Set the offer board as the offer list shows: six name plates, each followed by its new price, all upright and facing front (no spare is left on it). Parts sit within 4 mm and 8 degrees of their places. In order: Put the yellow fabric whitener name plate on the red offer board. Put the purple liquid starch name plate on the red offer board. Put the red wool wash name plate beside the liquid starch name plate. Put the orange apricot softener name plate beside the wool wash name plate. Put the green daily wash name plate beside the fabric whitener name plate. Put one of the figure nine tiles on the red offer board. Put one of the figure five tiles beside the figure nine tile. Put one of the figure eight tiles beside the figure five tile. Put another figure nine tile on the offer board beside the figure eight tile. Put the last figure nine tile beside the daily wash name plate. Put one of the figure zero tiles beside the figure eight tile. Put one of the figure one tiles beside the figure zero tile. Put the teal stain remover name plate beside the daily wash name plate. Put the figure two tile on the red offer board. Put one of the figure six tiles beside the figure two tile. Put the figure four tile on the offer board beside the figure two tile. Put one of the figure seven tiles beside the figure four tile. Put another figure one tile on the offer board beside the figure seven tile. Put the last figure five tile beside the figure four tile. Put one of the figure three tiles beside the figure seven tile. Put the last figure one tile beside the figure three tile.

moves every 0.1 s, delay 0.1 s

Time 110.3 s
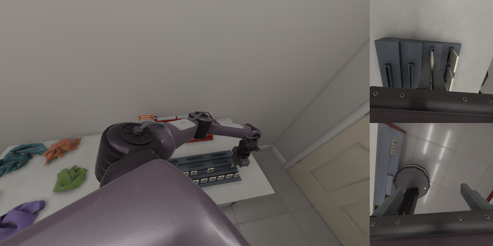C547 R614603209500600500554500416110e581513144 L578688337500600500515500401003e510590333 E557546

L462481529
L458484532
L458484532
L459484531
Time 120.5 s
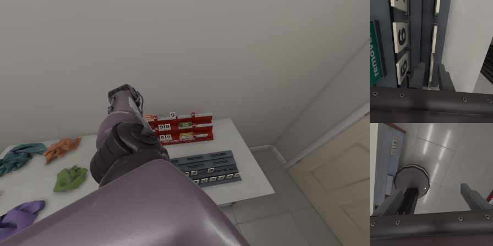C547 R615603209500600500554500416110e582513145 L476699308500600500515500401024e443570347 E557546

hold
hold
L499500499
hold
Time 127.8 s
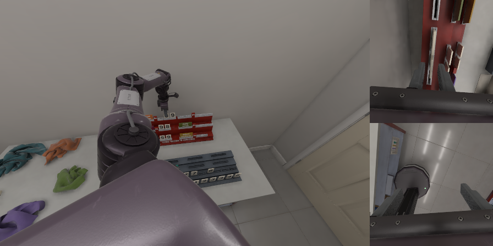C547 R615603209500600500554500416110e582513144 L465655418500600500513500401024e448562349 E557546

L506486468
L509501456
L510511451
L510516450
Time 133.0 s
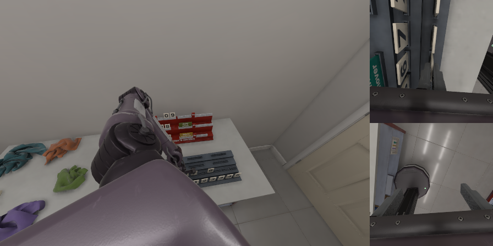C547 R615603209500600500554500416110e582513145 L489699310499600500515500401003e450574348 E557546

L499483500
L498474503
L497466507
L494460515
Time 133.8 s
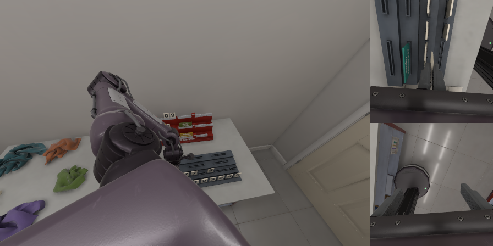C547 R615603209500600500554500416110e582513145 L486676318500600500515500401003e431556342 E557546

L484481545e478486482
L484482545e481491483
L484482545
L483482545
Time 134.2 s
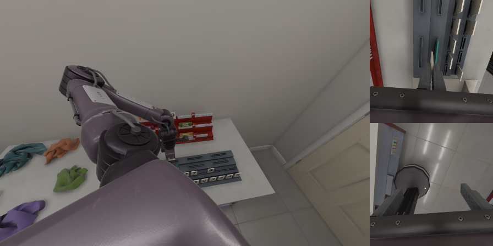C547 R615603209500600500554500416110e582513145 L479665340500600500514500401003e421549334 E557546

L483482545
L484482544501501500500
L484482544
L484482545
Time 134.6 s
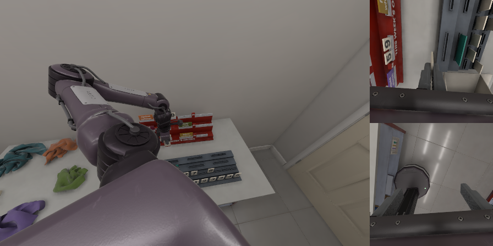C547 R615603209500600500554500416110e582513145 L472658361500600500514500401003e418546331 E557546

L484482545e504506505
L485482544
L485482544
L484482544
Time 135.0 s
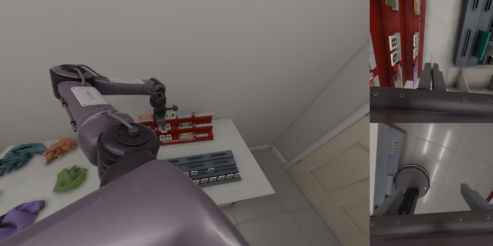C547 R615603209500600500554500416110e582513145 L466651379500600500514500401003e420547332 E557546

L484481544
L484481544500501501500
L484482544
L485488540
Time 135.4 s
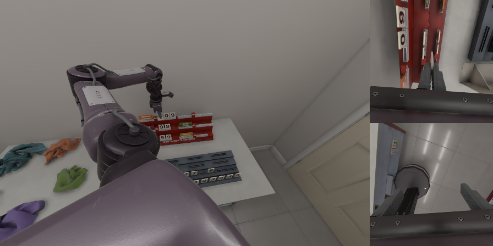C547 R615603209500600500554500416110e582513145 L458642401500600499513499401003e427550339 E557546

L488495532
L492505520
L495512509
L497512503
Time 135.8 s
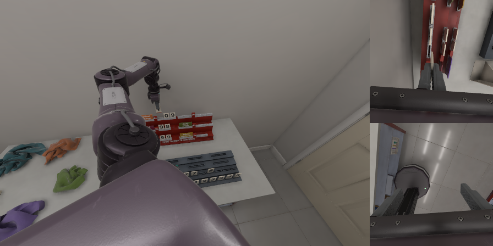C547 R615603209500600500554500416110e582513144 L453640416500600499513499401003e439556346 E557546

L499507499
L499503498
hold
L500499498
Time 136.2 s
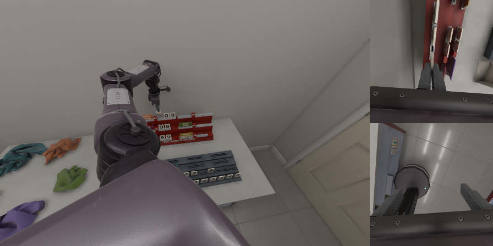C547 R615603209500600500554500416110e582513144 L453644417500600500513500401003e441558347 E557546

hold
hold
L502499498
L504500497
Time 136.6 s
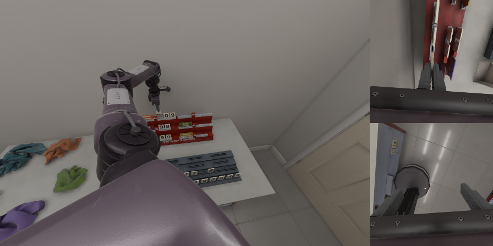C547 R615603209500600500554500416110e582513144 L453644417500600500513500401003e441558347 E557546

L503508497
L501516498
L500517498
L500514499
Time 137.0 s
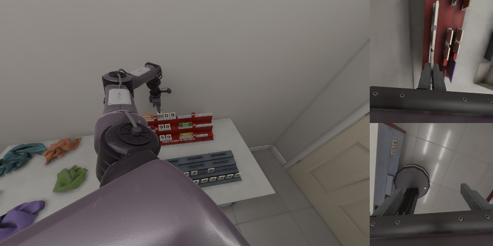C547 R615603209500600500554500416110e582513144 L454647417500600500513500401003e442559347 E557546

L499511498
L499509498
L500509498
L500509498
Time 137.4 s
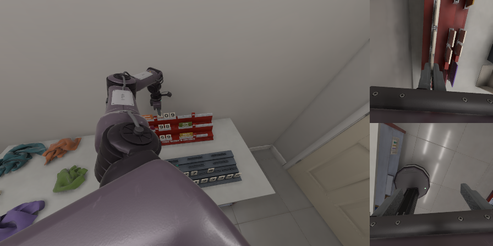C547 R615603209500600500554500416110e582513144 L454654417500600500513500401003e443561348 E557546

L500508498
L500506498
L500503498
hold
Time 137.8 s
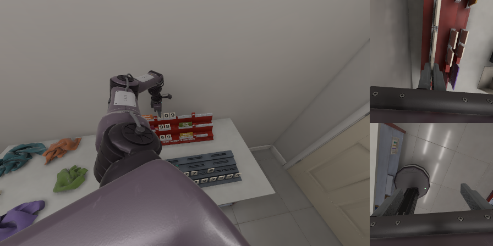C547 R615603209500600500554500416110e582513144 L454658417500600500513500401003e444562348 E557546

hold
hold
L500500498500500500521
hold
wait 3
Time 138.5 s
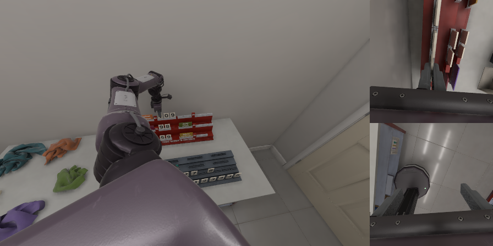C547 R615603209500600500554500416110e582513144 L454658417500600500513500401005e445563348 E557546

hold
L499497498
L499490498
L500482497
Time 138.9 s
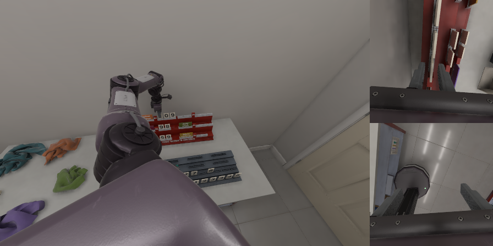C547 R615603209500600500554500416110e582513144 L454658417500600500513500401024e444563348 E557546

L502475491
L503474484
L506485472
L510500459
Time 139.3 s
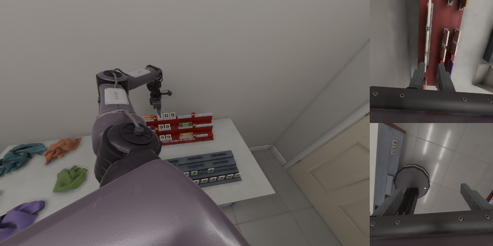C547 R615603209500600500554500416110e582513144 L455648412500600500513500401024e438557345 E557546

L511510453e475484484
L512515453e480488485
L513518455500499499500e485493488
L512519454e490494491
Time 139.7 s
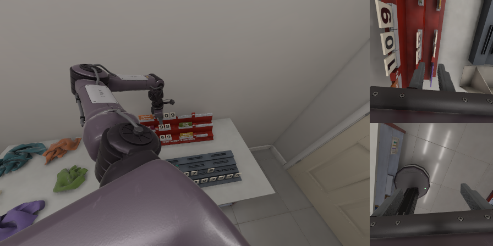C547 R615603209500600500554500416110e582513145 L460652395499600500513500401024e426549338 E557546

L512517455
L511518454
L511517455
L511517454
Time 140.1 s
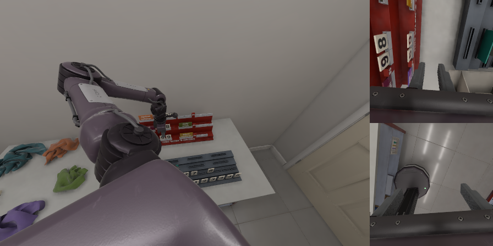C547 R615603209500600500554500416110e582513145 L466662373500600500514500401024e422546334 E557546

L511517454
L512518455500499500500
L512518455
L511518456
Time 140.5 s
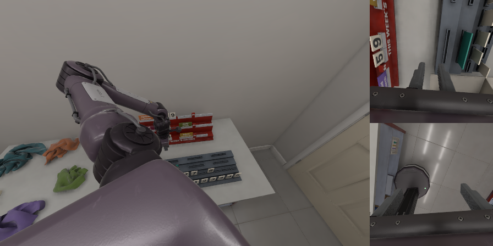C547 R615603209500600500554500416110e582513145 L471671353499600500515500401024e423546335 E557546

L509516460
L509514465500500499500
L506513474
L503512482
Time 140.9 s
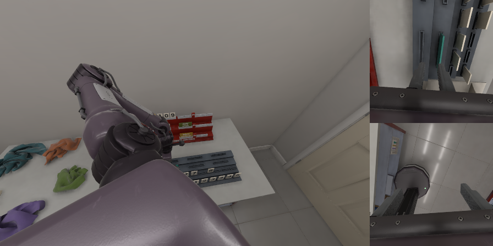C547 R615603209500600500554500416110e582513145 L475678337500600500515500401024e426549338 E557546

L502509489
L501507495
hold
hold
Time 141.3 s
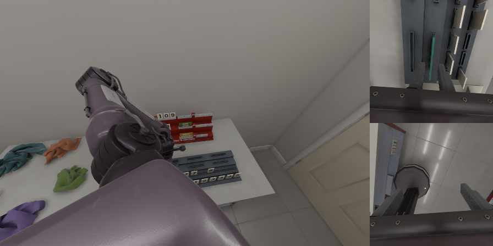C547 R615603209500600500554500416110e582513145 L476682333500600500515500401024e429553341 E557546

hold
hold
L501512500
L502523500
L501522499
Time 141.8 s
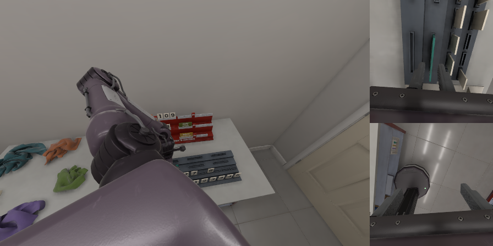C547 R615603209500600500554500416110e582513145 L476684333500600500515500401024e431554342 E557546

L500516499
L499509499
hold
hold
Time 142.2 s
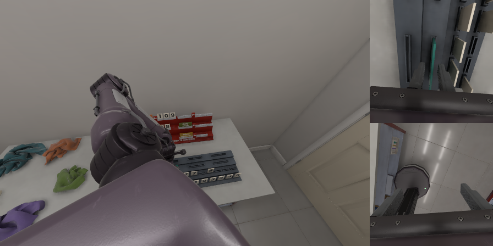C547 R615603209500600500554500416110e582513144 L476692333500600500515500401024e434559344 E557546

hold
L500499499500500500476
hold
hold
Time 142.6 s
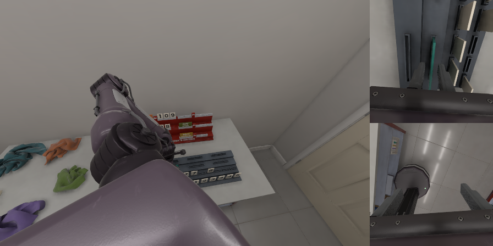C547 R615603209500600500554500416110e582513145 L476692333500600500515500401024e435559344 E557546

hold
hold
hold
L499498499
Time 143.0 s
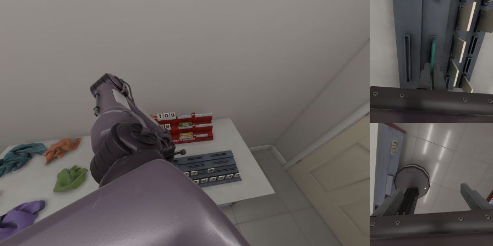C547 R615603209500600500554500416110e582513145 L477692333500600500515500401003e434559344 E557546

L499491499
L499482501
L497475508
L495471514
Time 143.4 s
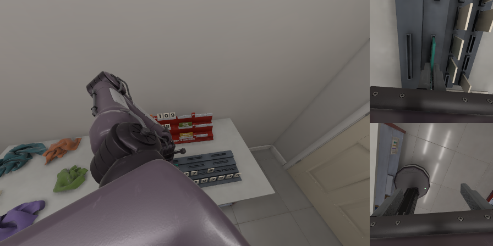C547 R615603209500600500554500416110e582513145 L476688333500600500515500401003e432557343 E557546

L493478516e485487490
L493487517e490494492
L495493513
L497496508
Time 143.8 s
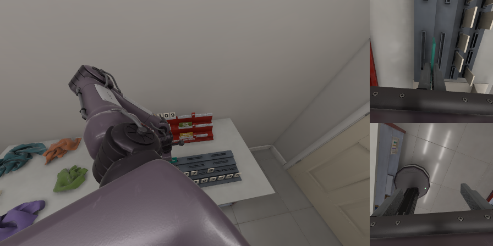C547 R615603209500600500554500416110e582513145 L474679340500600500515500401003e426550339 E557546

hold
L499499500
hold
hold
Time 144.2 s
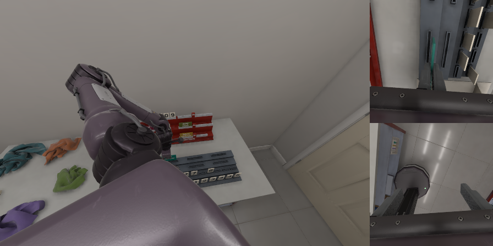C547 R615603209500600500554500416110e582513145 L473677343500600500515500401003e425549338 E557546

hold
hold
B503499500
B510496499
B521491498
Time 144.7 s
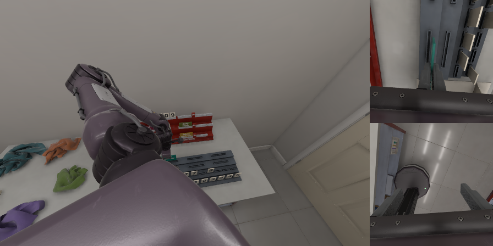C547 R615603209500600500554500416110e583513145 L473677343500600500515500401003e426549338 E557546

B531487498
B539484498
B544482497
B546480497
